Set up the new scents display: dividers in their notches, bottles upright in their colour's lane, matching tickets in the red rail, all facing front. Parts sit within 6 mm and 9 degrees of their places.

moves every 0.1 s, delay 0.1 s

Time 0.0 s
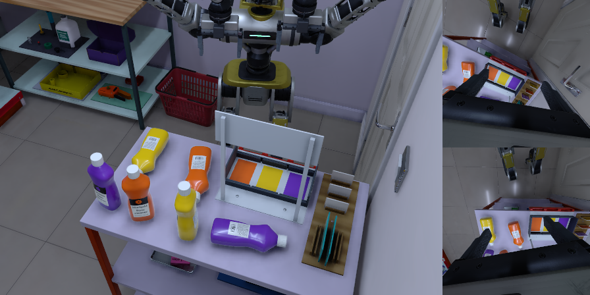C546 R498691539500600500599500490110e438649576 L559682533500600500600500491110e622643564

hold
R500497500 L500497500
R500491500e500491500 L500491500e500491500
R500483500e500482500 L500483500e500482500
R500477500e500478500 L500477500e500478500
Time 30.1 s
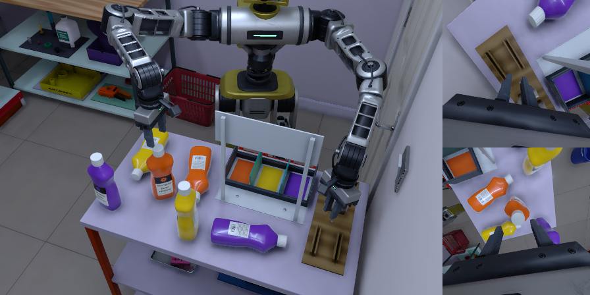C546 R453713465500600499460499408058e422657530 L578750427491599489457506590019e608682499

R500501500
hold
hold
hold
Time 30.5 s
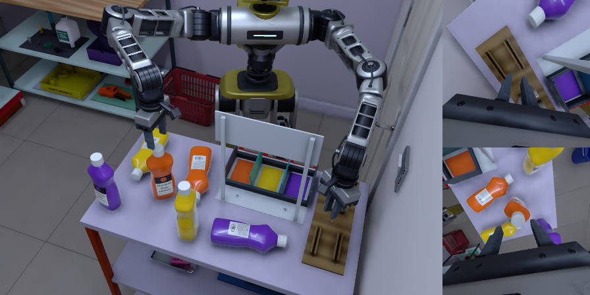C546 R453715465501600499460500408058e422657530 L578750427491599489457506590019e609682499

hold
hold
hold
hold
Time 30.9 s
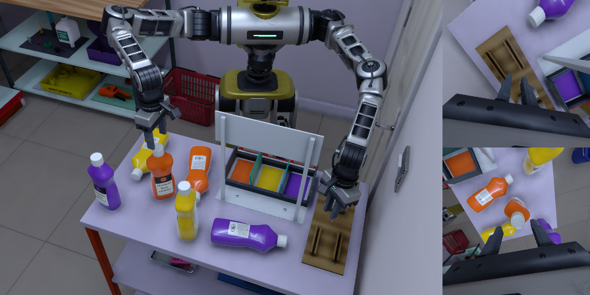C546 R453714465501600499460500408058e422657530 L578750427491599489457506590019e609682499

hold
hold
hold
hold
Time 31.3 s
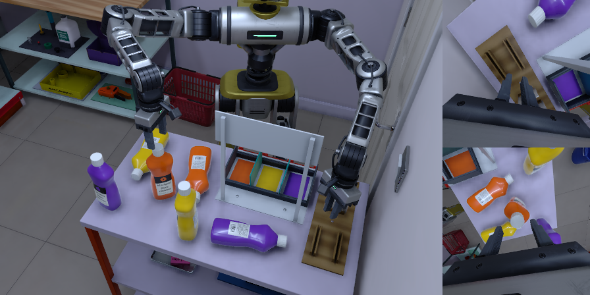C546 R453714465501600499460500408058e422657530 L578750427491599489457506590019e609682499

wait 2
R500506498501500501500
R499514497
R499521498
R500524499
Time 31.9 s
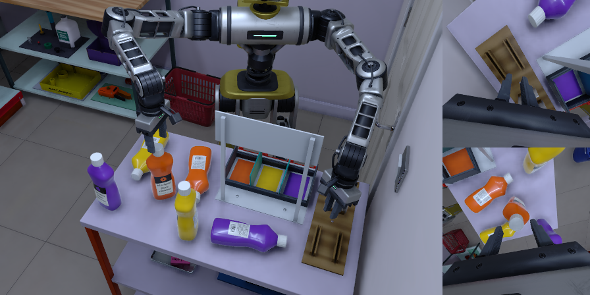C546 R453719464500600500460500408058e423658529 L578750427491599489457506590019e609682499

R500521500
R500514500
R500506500
hold
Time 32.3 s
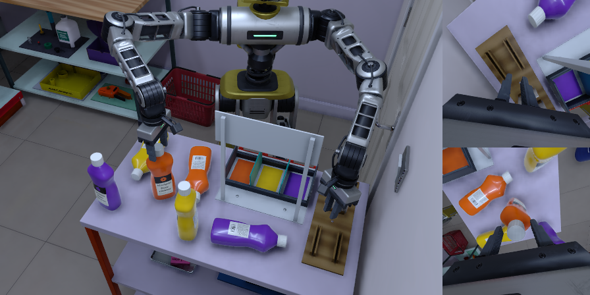C546 R453726464500600500460500408058e422661528 L578750427491599489457506590019e609682499

R500500500
R500500500500500500460
R500500500500500500460
R500500500500500500460
R499500500500500500490
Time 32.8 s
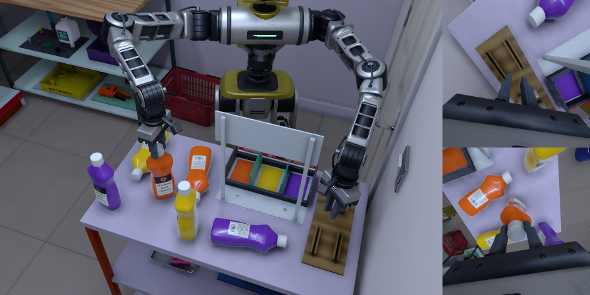C546 R453726464500600500460500408033e422661528 L578750427491599489457506590019e609682499

R499500500500500500490
R500500500500500500490
hold
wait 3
R500492499
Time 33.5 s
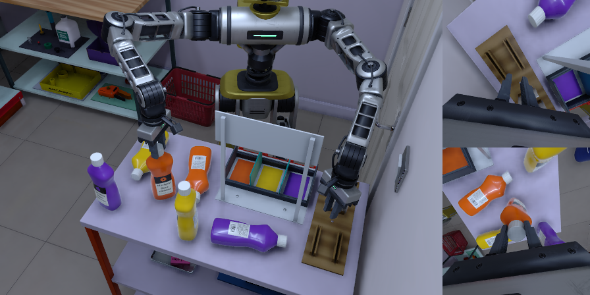C546 R453726464500600500460500408033e422661528 L578750427491599489457506590019e609682499

R500482500500499500500
R506470501500495500500
R512462504500489500500
R517466506500484500500
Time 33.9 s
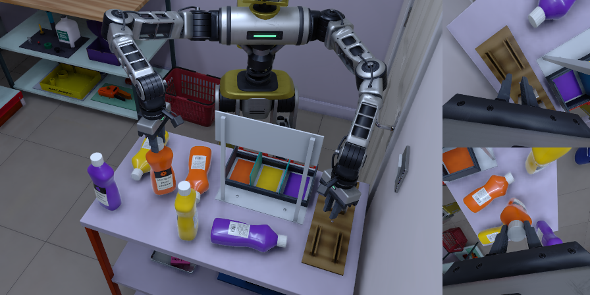C546 R454718464500600501465501406033e423659528 L578750427491599489457506590019e608682499

R520475507499482500500
R520482507500482500500
R520484507500481500500
R520486507500481500500
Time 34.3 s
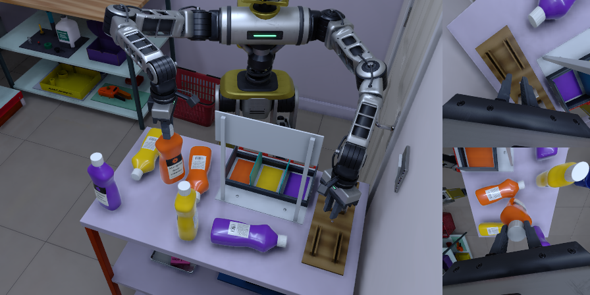C546 R462708467499600501492501400033e425655528 L578750427491599489457506590019e609682499

R520487508500481500500e507492497
R520489508501481500500e507492497
R520490507500481500500e507494496
R521491507500481500500e507495495
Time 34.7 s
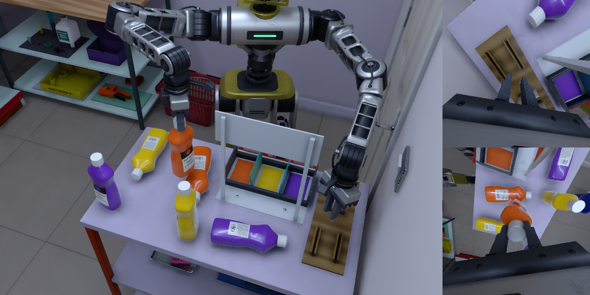C546 R471704470499600501521501402033e427653527 L578750427491599489457506590019e608682499

R521491508500482500500e507495495
R521493508500482500500e508495495
R521494508500481500500e508496495
R521494507500481500500e508496494
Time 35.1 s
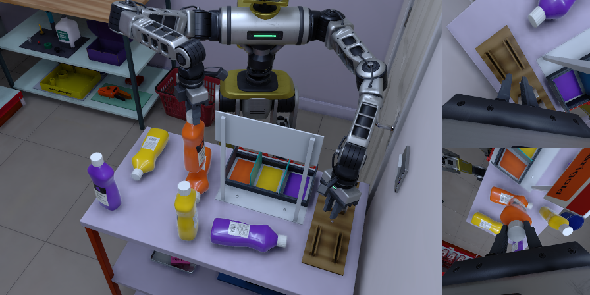C546 R482701474499600501551501414033e431650524 L578750427491599489457506590019e609682499

R521495507501481500500e508496494
R520495506500481500500e509497494
R519495506500482500500e509498494
R519496506500482500500e509497494
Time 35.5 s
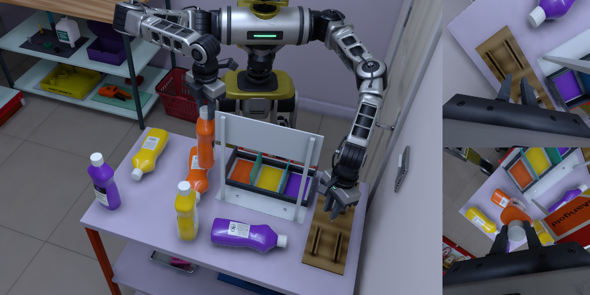C546 R490699476499600500571501430033e434649522 L578750427491599489457506590019e608682499

R518496505500481500500e509497494
R517496504500481499500e509498494
R516496504500481500500e508499494
R516496503500481500500e509499493
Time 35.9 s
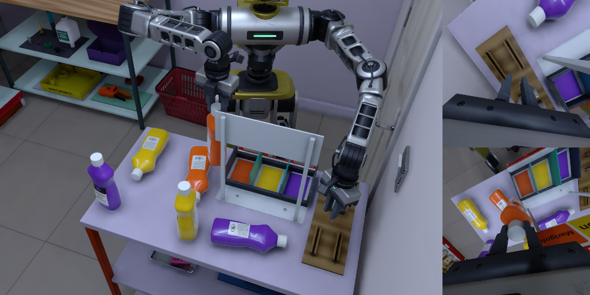C546 R497699478500600501588501453033e438649519 L578750427491599489457506590019e609682499

R515496503500482500500e509499494
R515496502500482500500e509499494
R513496502500481500500e509499494
R513496501500481500500e508500495
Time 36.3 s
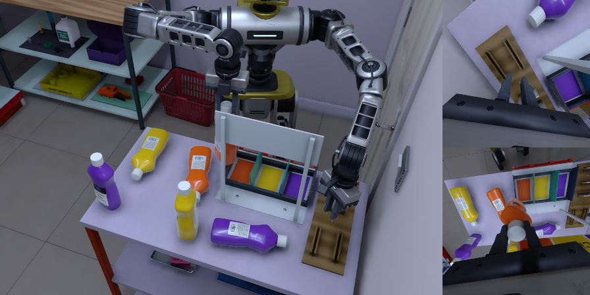C546 R504698479499600500598501481033e442649516 L578750427491599489457506590019e609682499

R512496501500481500500e509500495
R513496501500481500500e510500494
R512497501500482500500e509501494
R512499500500482500500e508502494
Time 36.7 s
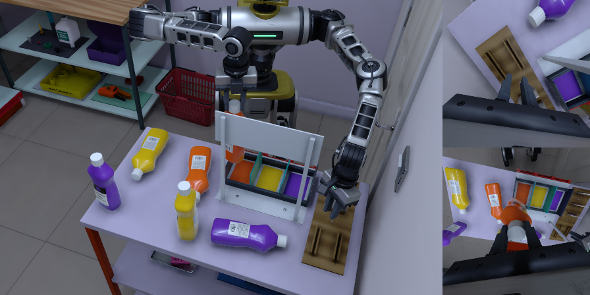C546 R510697480499600500600500510033e446649514 L578750427491599489457506590019e608682499

R511501500500481500500e508503494
R511504500500481500500e508503495
R510508500500483500500e507505494
R507513500500488500500e504507494
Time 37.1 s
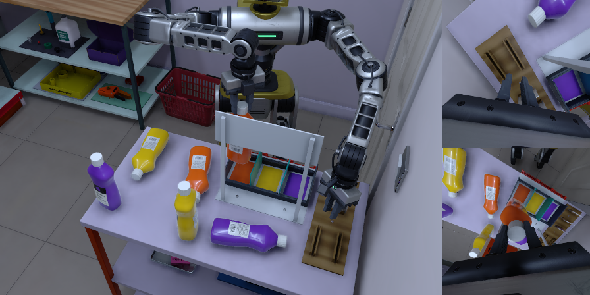C546 R514699480499600500593500538033e450650511 L578750427491599489457506590019e608682499

R504516501500493500500e501507496
R501512501e500505498
R500504500e500502499
R500499500
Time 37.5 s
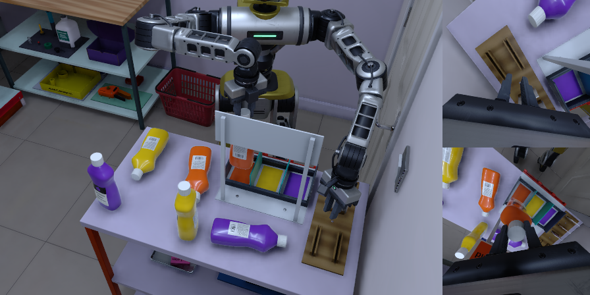C546 R516705480500600500589500546033e450653509 L578750427491599489457506590019e609682499

hold
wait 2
R499504501500499499500
R499512502500498499500
R499521502
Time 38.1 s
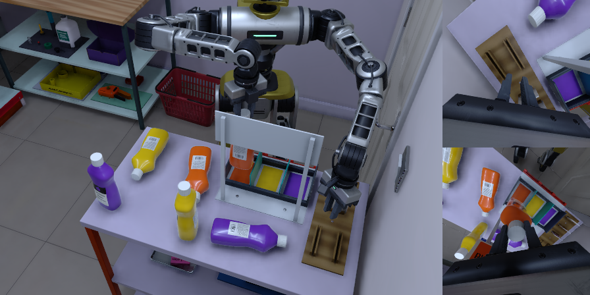C546 R516706480500600500589500546033e450654509 L579750427491599489457506590019e609682499

R500527501
R500528500
R500524501e500508497
R500518501e501505498
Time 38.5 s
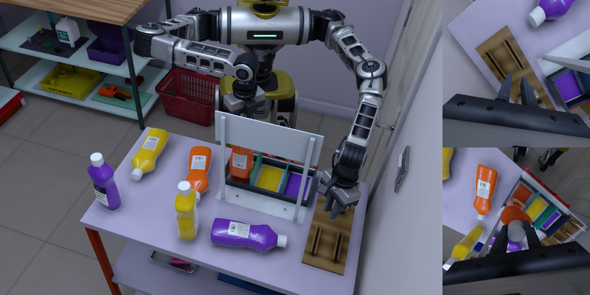C546 R516719480500600500588500547033e449660507 L578750427491599489457506590019e609682499

R501513501e501505498
R500508500e500504499
R500504500e500502499
Re499501500
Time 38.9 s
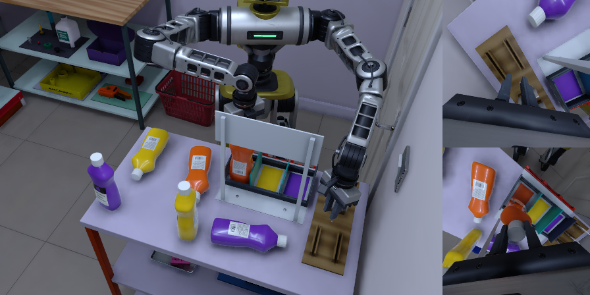C546 R516725480500600500588500547033e449662506 L578750427491599489457506590019e609682499

R500499501
hold
hold
R500501500500500500517
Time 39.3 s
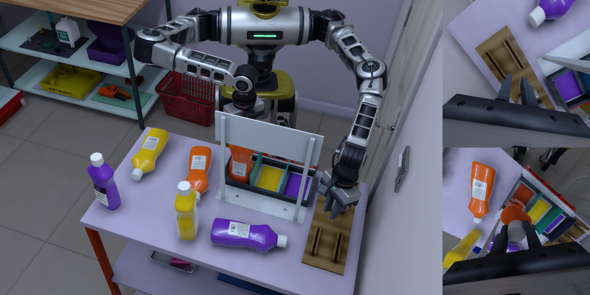C546 R516726480500600500588500547033e449662506 L578750427491599489457506590019e609682499

hold
hold
hold
hold
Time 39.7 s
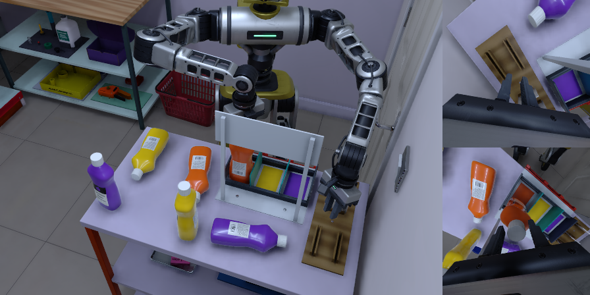C546 R516726480500600500588500547050e449663506 L578750427491599489457506590019e609682499

hold
hold
hold
R500492500
R499482500500501500508
